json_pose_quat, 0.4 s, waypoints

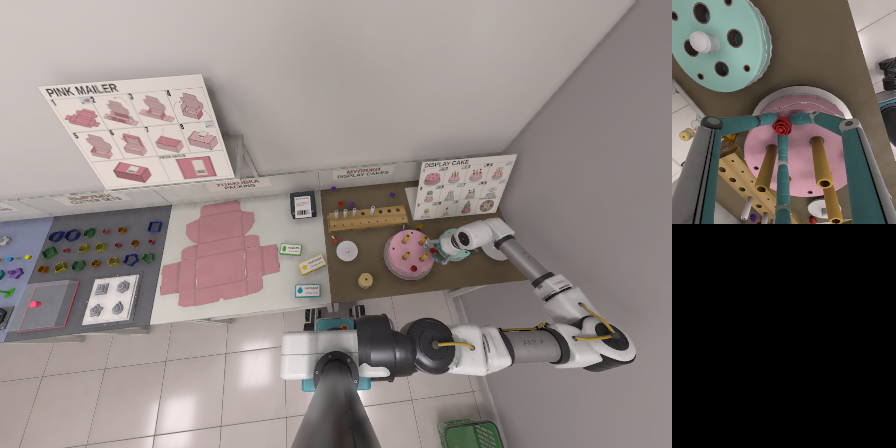R 373 -433 96, 15 6 -99, -58 81 -4, 21, tips 0 -17 198, 12 9 198, -17 8 199. Base. Camera 45 -12 1111, 42 -1 -91, -3 -100 -1
{"arm": {"position": [0.373, -0.433, 0.096], "rotation": [0.081, -0.305, 0.949, 0.007], "gripper": 0.021, "thumb": [0.000, -0.017, 0.198], "index": [0.012, 0.009, 0.198], "middle": [-0.017, 0.008, 0.199]}, "base": [0.000, 0.000, 0.000]}

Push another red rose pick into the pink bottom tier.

{"arm": {"position": [0.372, -0.434, 0.096], "rotation": [0.080, -0.305, 0.949, 0.007], "gripper": 0.037, "thumb": [0.000, -0.024, 0.199], "index": [0.023, 0.013, 0.199], "middle": [-0.023, 0.013, 0.199]}}
